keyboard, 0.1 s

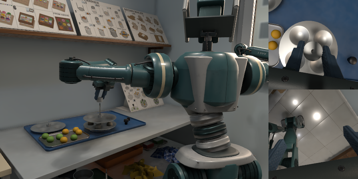R 603 149 1190, 0 100 0, 97 0 26, 110. L -191 223 1149, -32 86 39, 78 0 63, 34. Base. Camera 419, 0 15 99, 100 -2 0

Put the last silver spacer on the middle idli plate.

L> f2 w2 k1 l1 x34
